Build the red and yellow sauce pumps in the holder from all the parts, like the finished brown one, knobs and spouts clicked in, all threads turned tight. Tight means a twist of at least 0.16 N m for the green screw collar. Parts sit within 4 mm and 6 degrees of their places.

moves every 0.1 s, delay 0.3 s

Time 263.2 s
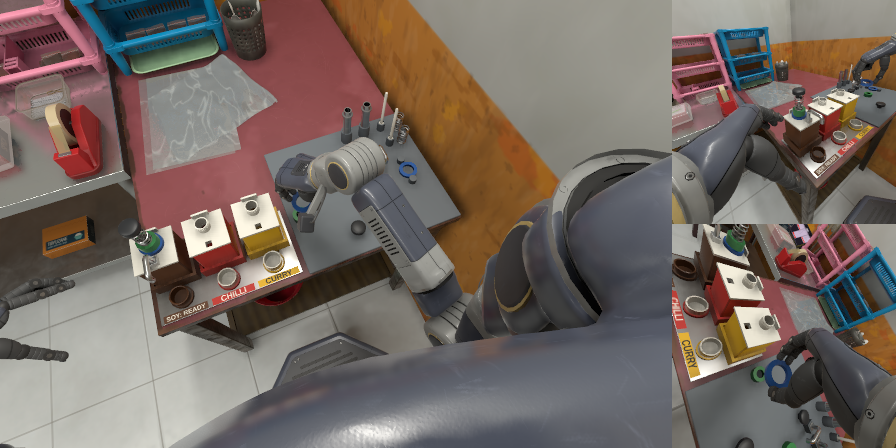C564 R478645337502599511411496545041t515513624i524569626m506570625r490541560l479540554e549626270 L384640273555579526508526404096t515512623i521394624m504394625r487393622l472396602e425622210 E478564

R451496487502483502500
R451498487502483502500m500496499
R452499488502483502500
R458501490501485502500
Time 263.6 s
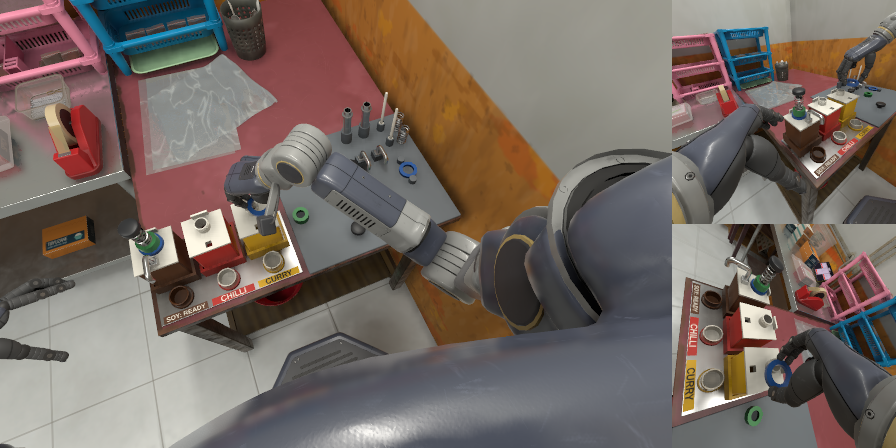C564 R456641331499599514402497520041t515513625i524569625m506570625r490542558l478541553e548621294 L384640273555579526508526404096t515512623i521394624m504394625r487393622l472396602e425622210 E478564

R467504492501488502500
R479510495501493502500
R489514497500496502500
R496510499t500508499i500496499m500497499
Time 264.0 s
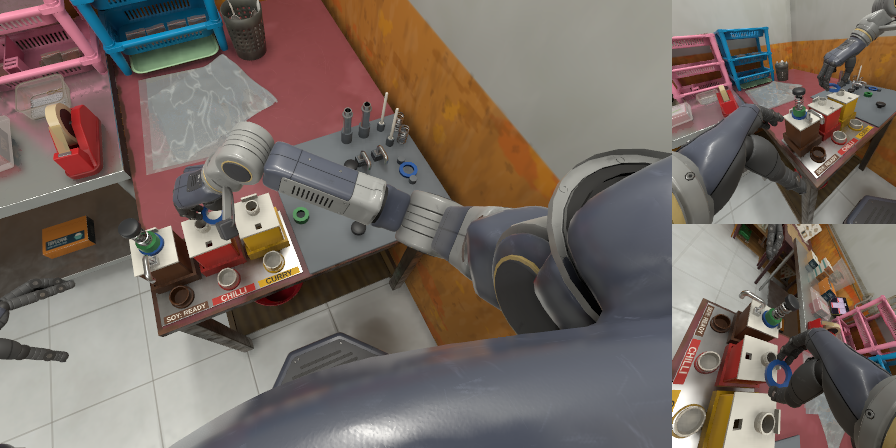C564 R433641325495599516400496493041t515513624i524569626m506570625r490542558l478541553e534612309 L384640273555579526508526404096t515512623i521394624m504394625r487393622l472396602e426622210 E478564

Rt500506499
R501500500r500500501l501500501
Rt501507500
R501500499i499497500m500498500
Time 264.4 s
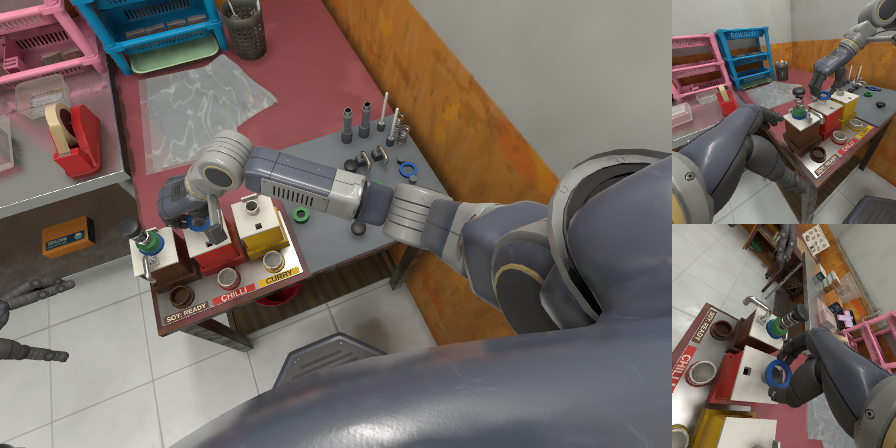C564 R428645324492598516401494487041t515513624i524569625m506570625r490542558l478541553e532611309 L384640273555579526508526404096t515512623i521394624m504394625r487393622l472396602e426622210 E478564

hold
hold
hold
hold
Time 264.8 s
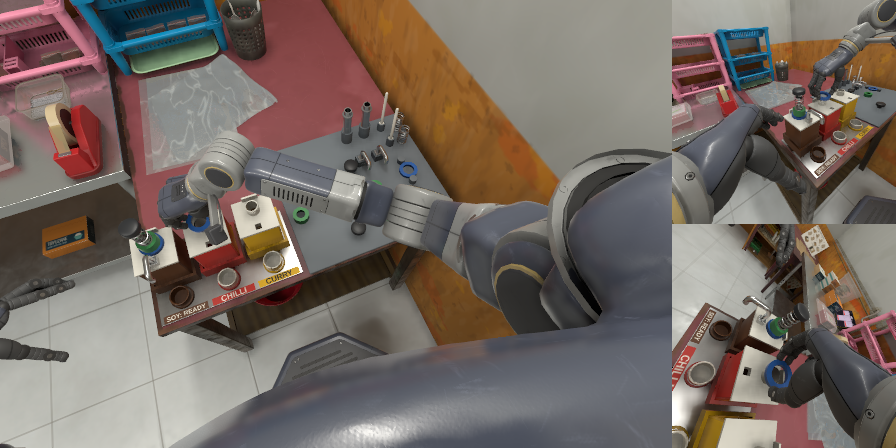C564 R428646324492598515401494487041t515513624i524569626m506570625r490542559l479541553e532612308 L384640273555579526508526404096t515512623i521394624m504394625r487393622l472396602e426622210 E478564

hold
R502499500
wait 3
R502499498499499499500
R503499496497499499500
R502500497
